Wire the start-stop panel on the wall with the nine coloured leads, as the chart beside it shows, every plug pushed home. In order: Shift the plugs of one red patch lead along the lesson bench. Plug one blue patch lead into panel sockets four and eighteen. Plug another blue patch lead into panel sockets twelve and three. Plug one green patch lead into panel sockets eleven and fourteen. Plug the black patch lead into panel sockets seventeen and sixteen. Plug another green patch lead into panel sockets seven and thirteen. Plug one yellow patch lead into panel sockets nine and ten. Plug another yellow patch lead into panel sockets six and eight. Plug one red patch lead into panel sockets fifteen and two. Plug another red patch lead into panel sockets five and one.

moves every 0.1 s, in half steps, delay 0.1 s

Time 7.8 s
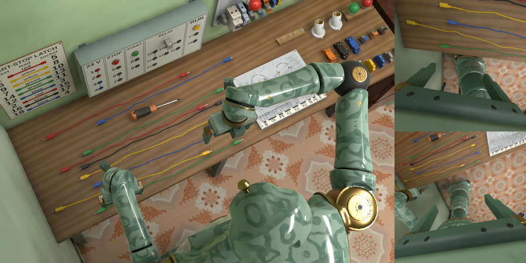C570 R547821365499600500592501538110e618769384 L475908338500600501593500537110e502859270

hold
B501496502
B504487509
B509475517
L505498504 B514463525
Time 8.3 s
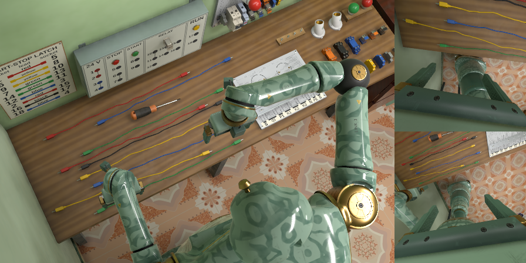C570 R548820366499600500592500540110e619770386 L477908338500600501592499539110e503859271

B518452532
B520445537
B522441540
B522441540
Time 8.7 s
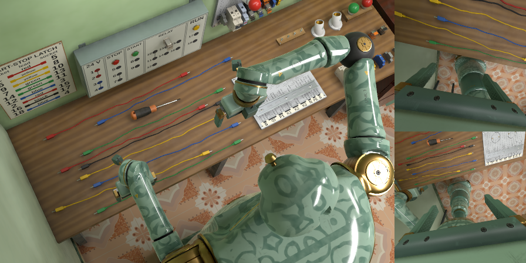C570 R556821380499600500588501548110e623770404 L488908346500600501588500547110e519859280

B521443538
B518449534
B516457529
R498498494 B512467523
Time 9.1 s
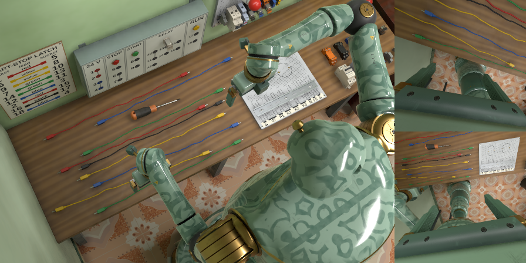C570 R563821397499600499582501557110e628770428 L499908355500600500582500557110e537859293

B508479515
B503491506
hold
hold
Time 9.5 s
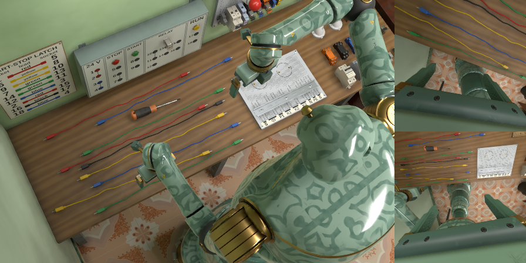C570 R565821402499600499580501560110e628770438 L502908358500600500580500560110e544859299

hold
hold
hold
hold
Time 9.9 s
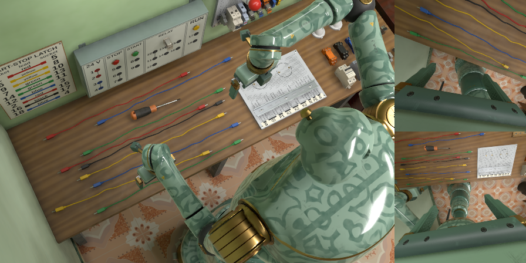C570 R565821401499600500580501560110e628770438 L502908358500600500580500559110e544859299

hold
hold
hold
hold
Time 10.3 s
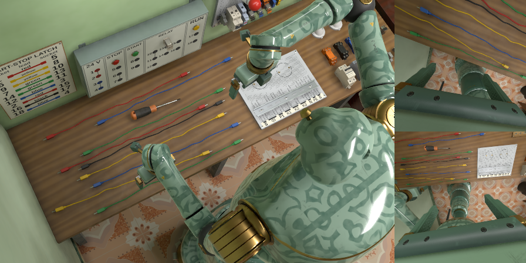C570 R565821401499600500580501560110e628770438 L502908357500600501580500559110e544859299

L498498501
L495496507502504503500
L489492519505510506500
L480486533506516511500
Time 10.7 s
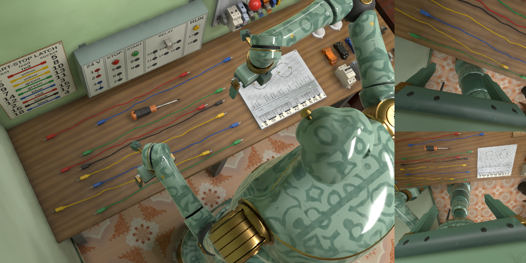C570 R565821401499600500580501560110e628770438 L501907359498600502581500558110e544859299

L473480547510522515500
L463474557512530521500
L458468566514536527500
L454462577515542532500
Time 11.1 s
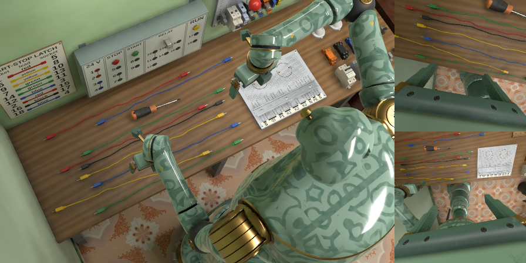C570 R565821401499600500580501560110e628770438 L495903369487599509590508543110e537859300

L451456584516550536500
L448448589515556542500
L446442593513562549500
L446438593509568557500
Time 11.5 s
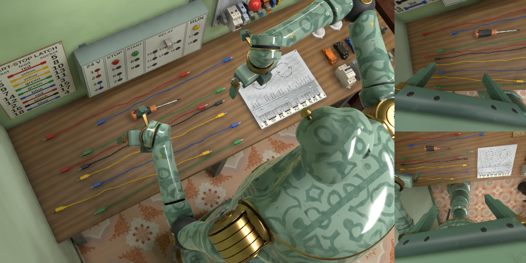C570 R565821401499600500580501560110e628770438 L484894387467590527594531510110e524856302

L447436588507572563500
L446436580502578567500e409452498
L446438570495582575500e403440493
L445444556491582579500e405432489
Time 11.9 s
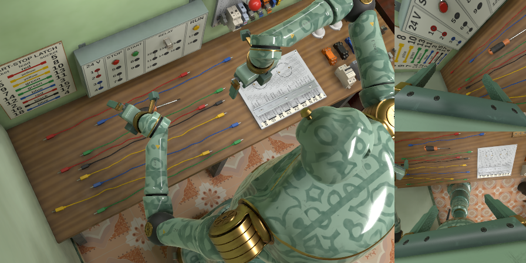C570 R565821401499600500580501560110e628770438 L473881404451570551564569467110e507848304

L444452539484584584500e408424480
L440464517475584585500e413418474
L437474494471584586500e420414466
L463486491476582580500e440424469
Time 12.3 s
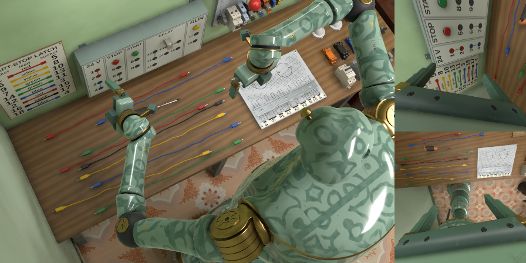C570 R565821401499600500580501560110e628770438 L463873411451551571497580441110e488833301

L533496512491582560500e468454485
L610510533501586540500e491484505
L659526530501592527500e501500514
L674534511497596525500
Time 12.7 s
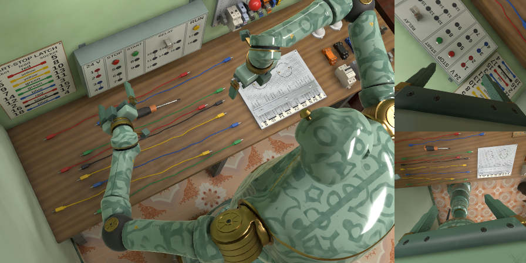C570 R564821401499600500580501560110e628770438 L467872414478540589431559457110e480822298

L671528491493600531500e497488525
L650516474492600539500e489472531
L618506459489600547500e483456536
L578496447486596557500e477438536
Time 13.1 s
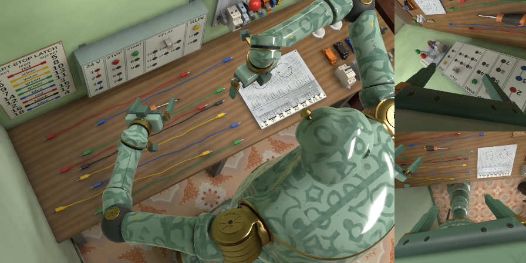C570 R564821401499600500580501560110e628770438 L504878412536547580409534521110e479820303

L531492435483590566500e475422533
L486496427482582570500e475414527
L449496423476574573500e480414523
L418492422471564573500e484416522
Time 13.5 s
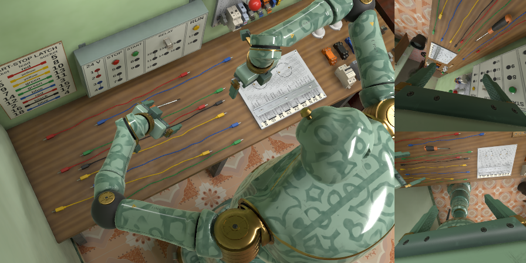C570 R565821401499600500580501560110e628769438 L509878400548572549426504567110e474805309

L394482426468552573500e488418514
L377468431468544573500e492420509
L369452437469534570500e495424504
L366440443472526568500e497426500
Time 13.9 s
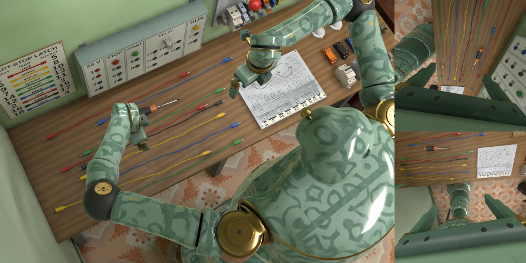C570 R565821401499600500580501560110e628770438 L485874382511598514464491593110e471788311

L371430449474520564500e500434497
L383424455477514559500e503438498
L394418459479508554500e505442496
L409418465483504549500e505450493
